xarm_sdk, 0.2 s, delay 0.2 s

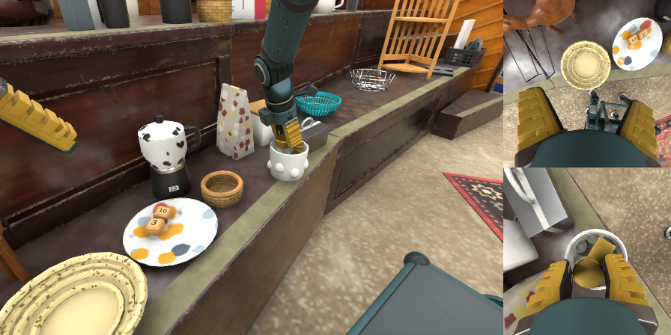R 629 -252 111, 0 -32 -95, -98 19 -6, 44. L 512 286 283, 0 0 -100, 0 -100 0, 87. Camera 198 229 422, 64 -54 -54, -63 -77 2
right.set_servo_cartesian([628.6, -251.5, 111.2, -176.4, -18.3, -102.3])
right.set_gripper_position(428)
left.set_servo_cartesian([512.0, 285.8, 283.3, -180.0, 0.0, 0.0])
left.set_gripper_position(848)

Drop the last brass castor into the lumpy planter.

right.set_servo_cartesian([627.8, -257.0, 112.9, -176.3, -18.2, -108.2])
right.set_gripper_position(342)
left.set_servo_cartesian([511.7, 286.2, 283.2, -180.0, 0.0, 0.0])
